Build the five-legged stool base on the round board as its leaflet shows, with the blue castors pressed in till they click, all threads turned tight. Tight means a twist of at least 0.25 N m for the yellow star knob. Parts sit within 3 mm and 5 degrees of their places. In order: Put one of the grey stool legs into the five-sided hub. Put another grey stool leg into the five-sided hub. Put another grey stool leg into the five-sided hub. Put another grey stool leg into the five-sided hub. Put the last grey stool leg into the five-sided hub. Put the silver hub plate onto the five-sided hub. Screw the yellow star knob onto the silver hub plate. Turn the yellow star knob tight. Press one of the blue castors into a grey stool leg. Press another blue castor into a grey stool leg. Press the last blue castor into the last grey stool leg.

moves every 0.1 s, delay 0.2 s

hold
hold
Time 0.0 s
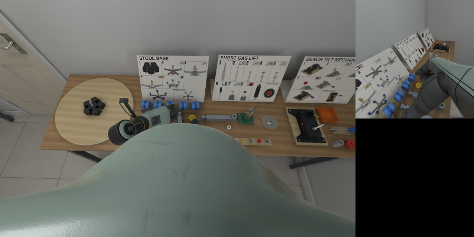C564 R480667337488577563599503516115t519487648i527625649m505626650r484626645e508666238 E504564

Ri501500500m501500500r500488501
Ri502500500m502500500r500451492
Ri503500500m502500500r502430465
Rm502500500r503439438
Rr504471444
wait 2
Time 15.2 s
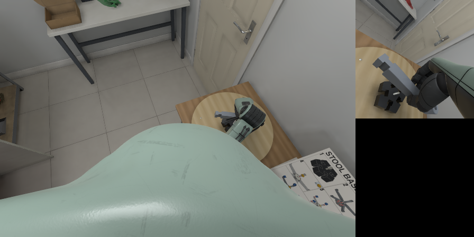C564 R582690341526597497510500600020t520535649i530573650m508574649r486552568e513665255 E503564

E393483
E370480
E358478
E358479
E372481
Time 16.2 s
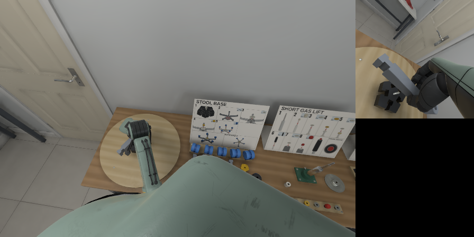C554 R441693351514597522416500554020t520535649i530573650m508574649r486552568e486669251 E440555

hold
hold
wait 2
R504503506t502531489i498483494
R509508513500501500500
R516514523500503500500
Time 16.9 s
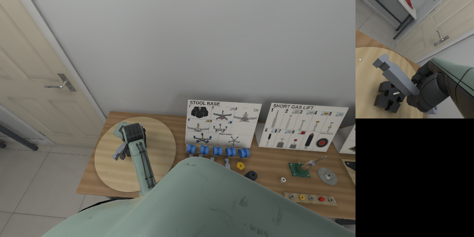C554 R440694351514597522415500553020t520535648i530573650m508574649r486552568e486669251 E439554

R522519532500505500500
R524521537500505500500
R525523538500505500500
R525524538501506500500
R523526537501506500500
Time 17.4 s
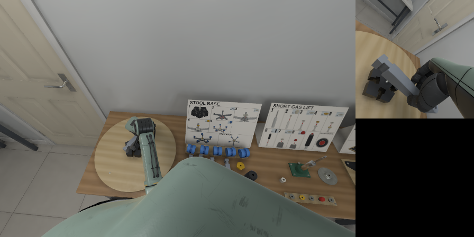C554 R451705368515597520420501559020t519535648i531573650m508574650r486552568e486667260 E439554

R519527532501505500500
R515527527501504499500
R509522517
R504513508501501500500
R501506502
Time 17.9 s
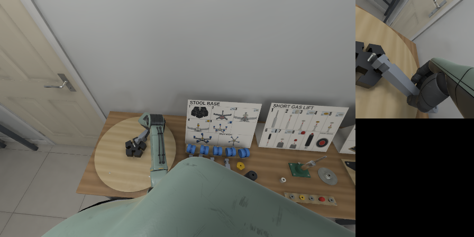C554 R461719384518597519425501566020t519535648i531573650m508574650r486552568e487663271 E439554

hold
hold
hold
R500500501500501500500
R499500501t504531489
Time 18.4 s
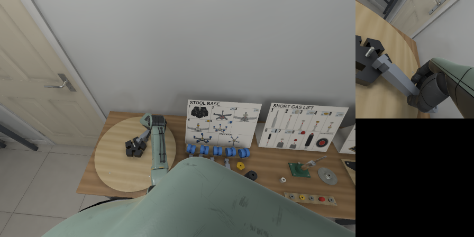C554 R461721385517597519425500566020t519535648i531573650m508574650r486552568e487663272 E439554

R499501502499501501500
R500502502499502501500
R500504501
R499508499
R500513499
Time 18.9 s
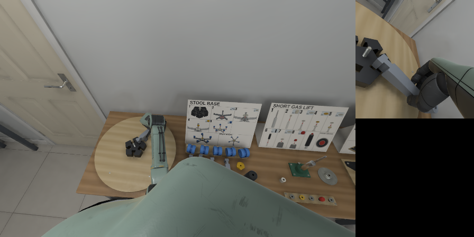C554 R461722385517597518427500568020t519535648i531573650m508574650r486552568e486663273 E439554

R500516500
R500518500
R500518500
R500511499
hold
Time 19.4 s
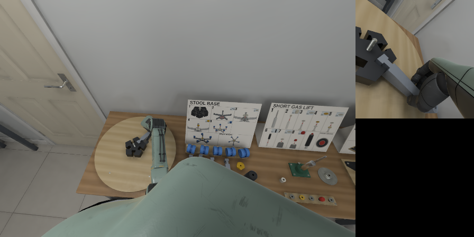C554 R461732385517597518427500568020t519535648i531573650m508574650r486552568e486663273 E439554

R500500499
hold
Rt503524493i498487496m500490496
Rt501508498i499496499m500496499
Rt500499500i500501500m499500500
Rm499501500
R500499500i500501500
R500494500t500500499i500501500m500501500
R500487500t500498500i500503500m500503500
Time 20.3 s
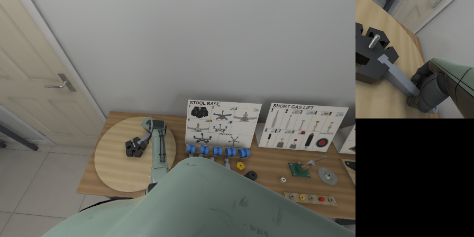C554 R461732385517597518427500568024t519532649i531575650m507575650r486552568e486663273 E439554

R500477500t500494500i500508500m501508500r500499503
R501470498t500491500i500511500m501510500r500499506
R507472491501499499500t500491500i500512500m501511500r500499506
R513480482503497497500t501493500i500509500m500509500r500499506
R520490472504495496500t501497500r500499505
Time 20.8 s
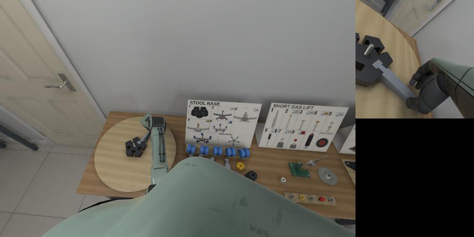C554 R462721385517597519427500568040t519525649i531584650m508584650r486551572e487664270 E439554

R526498464505495496500r501498505
R530503459506494495500
R531504458506494495500
R531504458506494495500r500500501
R530505458506494495500
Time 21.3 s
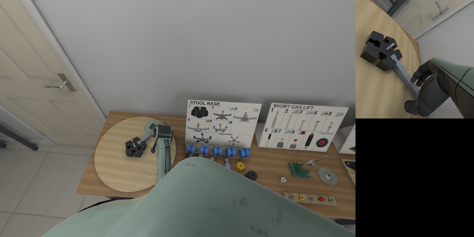C554 R474717367522593530420499560052t520521648i531591650m508591650r487548579e491669247 E439554

R530505458506494495500
R531504458507494495500
R532504458507494495500
R531505459506494495500
R529505462506494495500
